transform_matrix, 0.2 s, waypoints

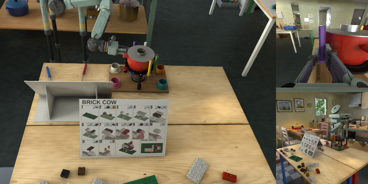R 634 495 163, 10 99 -9, 99 -10 1, 16. Base. Camera 1950 341 1139, -69 12 -71, 8 99 9
matrix: -0.001 0.995 0.103 0.634 0.091 -0.103 0.991 0.495 0.996 0.010 -0.090 0.163; gripper: 0.016
base: 0.000 0.000 0.000

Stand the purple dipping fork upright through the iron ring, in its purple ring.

matrix: -0.001 0.995 0.103 0.634 0.093 -0.103 0.990 0.495 0.996 0.011 -0.093 0.162; gripper: 0.031
